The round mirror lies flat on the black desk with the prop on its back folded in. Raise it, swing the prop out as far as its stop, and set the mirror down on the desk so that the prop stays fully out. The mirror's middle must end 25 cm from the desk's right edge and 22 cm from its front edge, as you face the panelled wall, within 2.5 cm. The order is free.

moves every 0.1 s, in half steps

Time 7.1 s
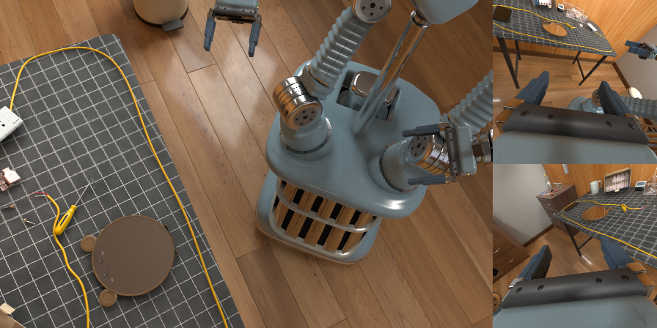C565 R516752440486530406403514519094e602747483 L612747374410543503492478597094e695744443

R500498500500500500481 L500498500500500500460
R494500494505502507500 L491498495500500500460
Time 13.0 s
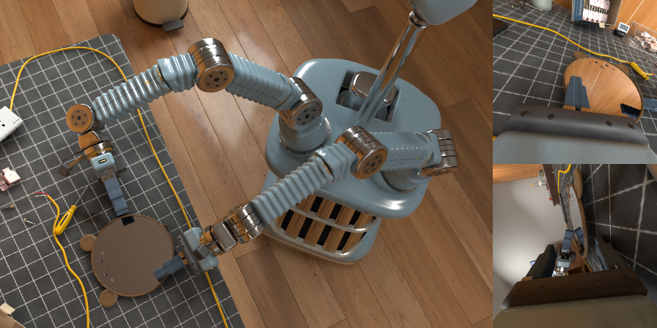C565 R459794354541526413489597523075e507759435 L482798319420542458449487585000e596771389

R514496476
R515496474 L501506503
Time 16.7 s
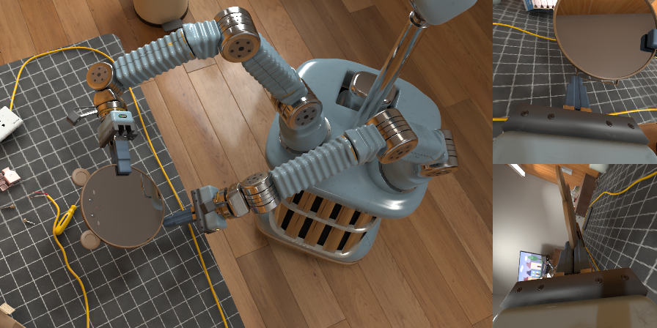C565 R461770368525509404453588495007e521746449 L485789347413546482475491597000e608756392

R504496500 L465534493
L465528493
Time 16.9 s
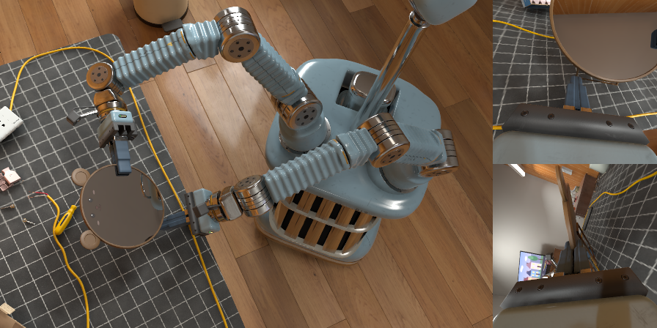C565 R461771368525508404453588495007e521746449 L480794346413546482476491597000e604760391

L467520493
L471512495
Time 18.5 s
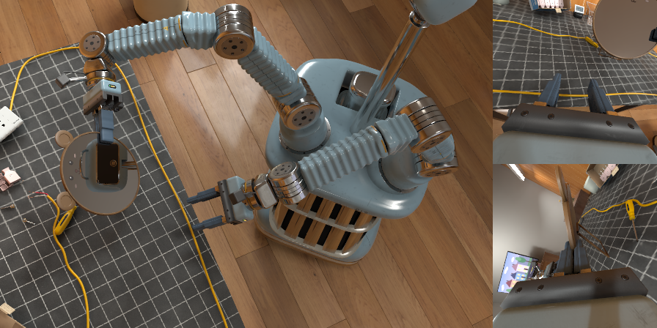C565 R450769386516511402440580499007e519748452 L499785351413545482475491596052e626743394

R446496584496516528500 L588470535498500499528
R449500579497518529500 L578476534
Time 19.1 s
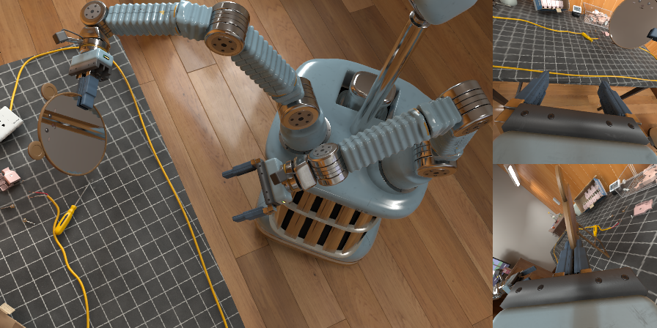C565 R435770409495511401421560510007e516750456 L520779360413545482475492597094e645735400

R465520556496518530500
R469522554496518530500
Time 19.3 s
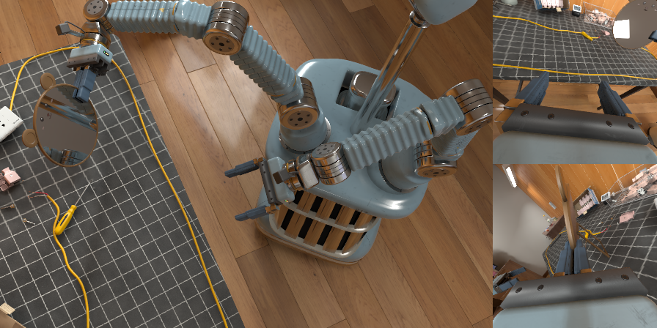C565 R431772415488509401416552515007e515751457 L521779361413545482475492597094e646735400

R472526548496518530500 L502496501
R475530543498518531500
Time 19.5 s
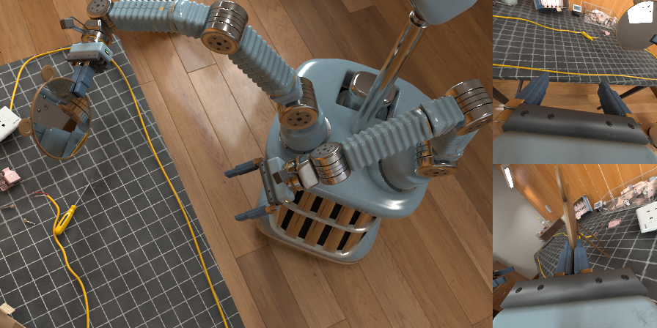C565 R427776421479506402411541521007e514752458 L521779361413545482475492597094e646735400

R478532538497518529500
R485526530499514522500
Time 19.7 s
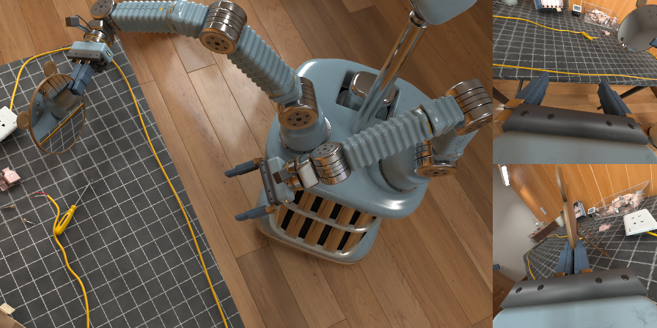C565 R424779425473503404409532527007e513753458 L521779361413545482475492597094e646735401

R492518518498510515500e494506510
R497516510
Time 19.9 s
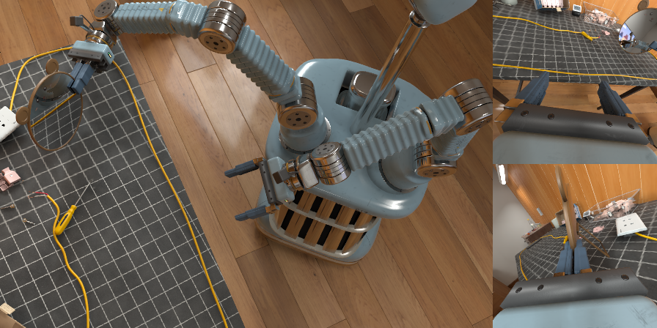C565 R423782427469501405408527530007e513753459 L521778361413545482475492597094e646735401

R501514503498502503500
R502514501
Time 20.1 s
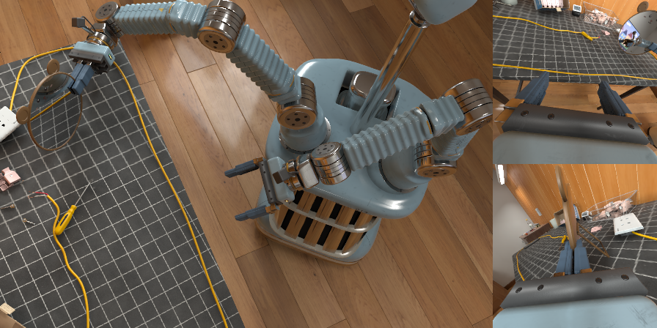C565 R423784428468500405408526531007e513754460 L521778361413545482475492597094e646735400

R503508499
hold
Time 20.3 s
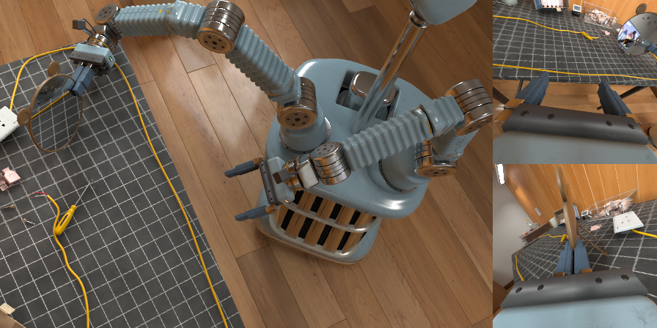C565 R423785427468500405408526531007e512754460 L521779361413546482475492597094e646735400

hold
hold
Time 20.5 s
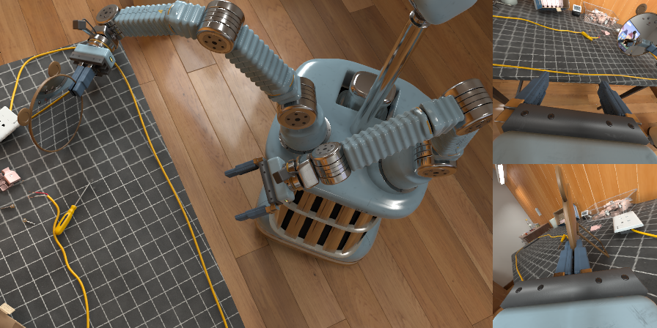C565 R423785427468500405408526531007e512754460 L521778361413545482475492597094e646735400

R502496501502500501533
hold
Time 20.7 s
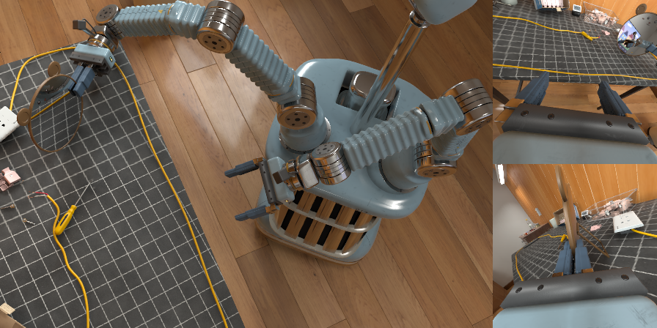C565 R423786427468500405408525531017e512754460 L521779361413545482475492597094e646735400

R503496502
hold
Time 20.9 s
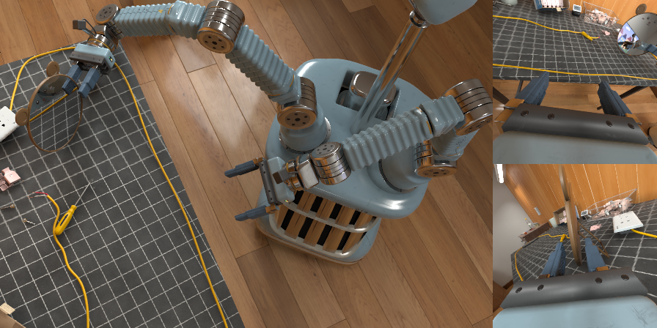C565 R423785427468501405408525531039e512754460 L521779361413545482475492597094e646735400

hold
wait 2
R502496504
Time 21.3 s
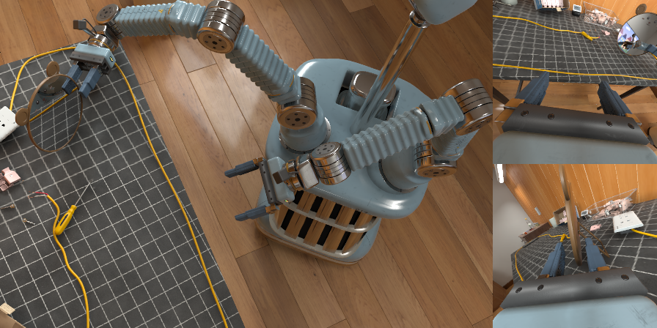C565 R423786428468501405408525531040e512754460 L521779361413545482475492597094e646735400

R506496513
R513494529
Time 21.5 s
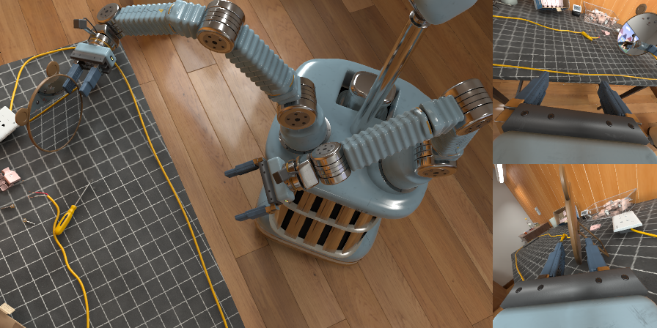C565 R424786429468501405408525531040e512754460 L521779361413546482475492597094e646735400

R524490546500500500506
R535484560
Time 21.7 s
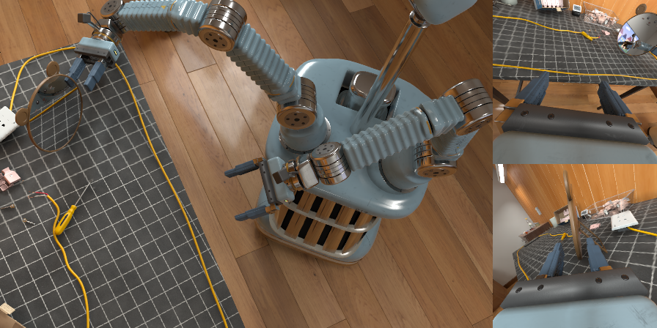C565 R426785434468501405408525531046e513753461 L521779361413545482475492597094e646735400

R546474564500498500523
R557464561
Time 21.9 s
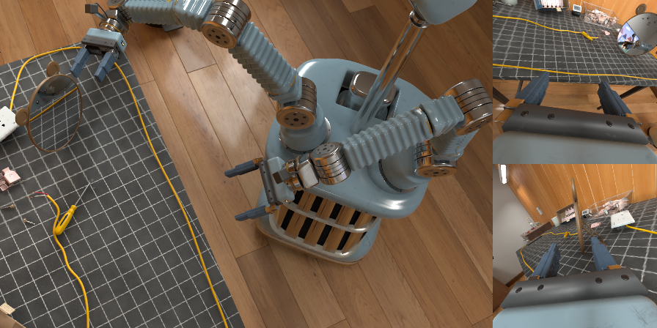C565 R431782440468501405408525531067e515752462 L521779361413546482475492597094e646735400

R566454550500500500524
R569448536
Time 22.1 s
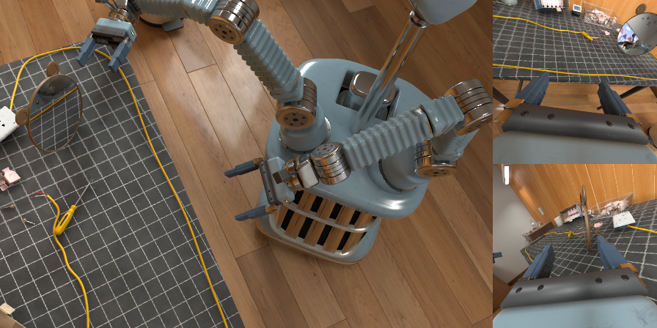C565 R437778445468501405409525532085e520749463 L521779361413546482475492597094e646735400

R563448523500500500512
R553454512
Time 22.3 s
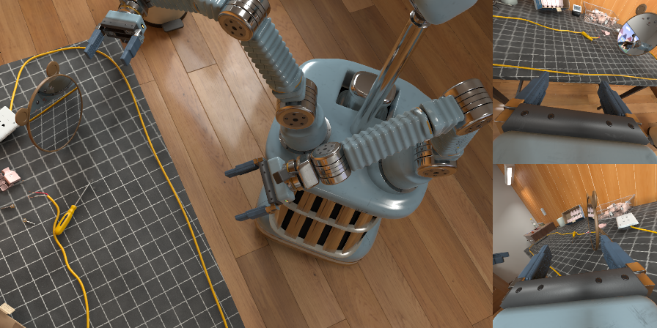C565 R443773446467501405409525532094e525745463 L522778361413545482475492597094e646735400

R536466505
R520480502
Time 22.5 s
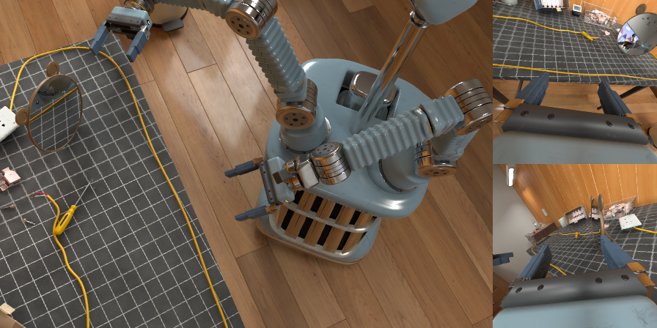C565 R446771447468501405409525532094e529743463 L521778361413545482475492597094e646735400

hold
hold
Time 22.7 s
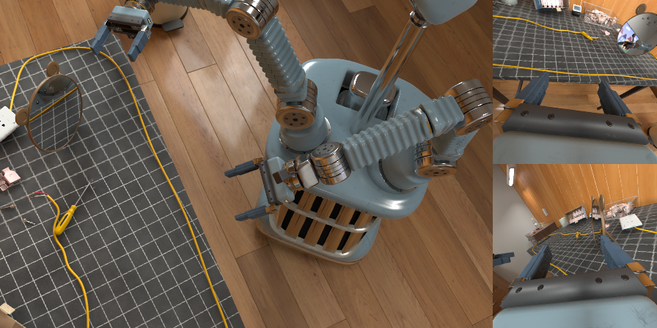C565 R446770447468501405409525531094e530743463 L521779361413546482475492597094e646735400

hold
hold
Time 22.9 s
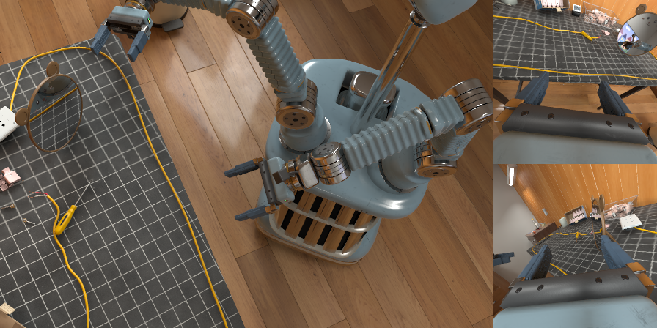C565 R446770447468501405409525531094e530743463 L521779361413545482475492597094e646735400

hold
hold
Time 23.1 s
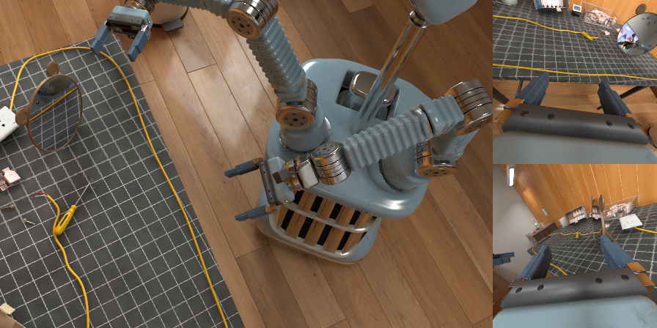C565 R446770447468501405408525531094e530743463 L521779361413545482475492597094e646735400

hold
hold
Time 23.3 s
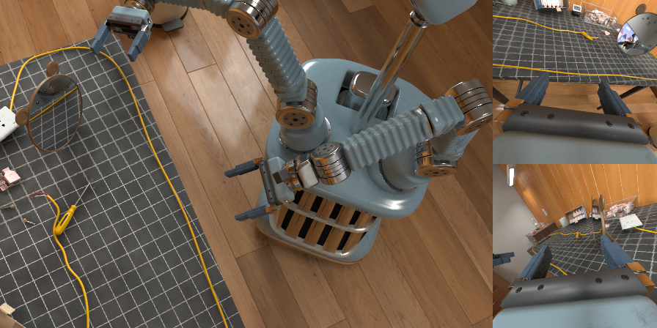C565 R446770447468501405408525531094e530743463 L521779361413545482475492597094e646735400

done
